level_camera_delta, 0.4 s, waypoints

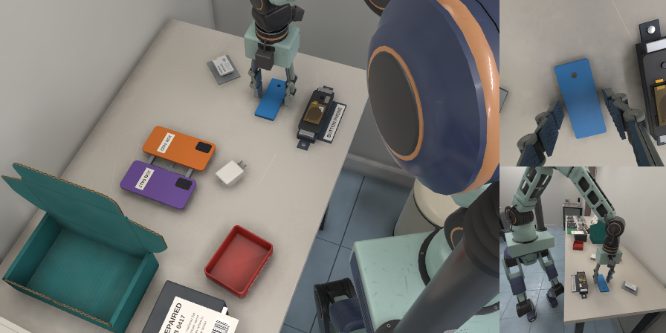R 8 887 733, 0 100 1, 92 0 -38, 58. Base. Camera 917, -4 85 52, 100 5 0

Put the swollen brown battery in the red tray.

R550458465500500500490
